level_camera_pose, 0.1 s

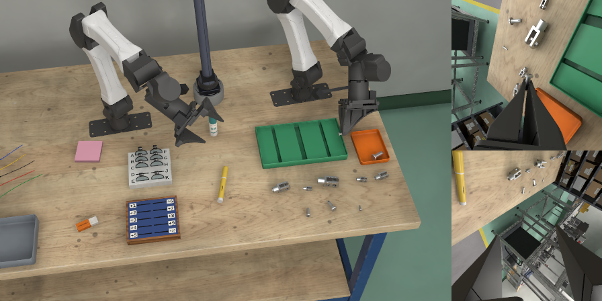R -65 1171 972, 76 58 -29, 65 -66 38, 75. L 311 1269 1040, 2 74 -67, -21 66 72, 5. Camera 1394, -2 79 61, 100 2 0
R484793493576558471565434538075 L578817510502574433479566572005

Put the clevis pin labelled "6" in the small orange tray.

L588822513512574434478567571000
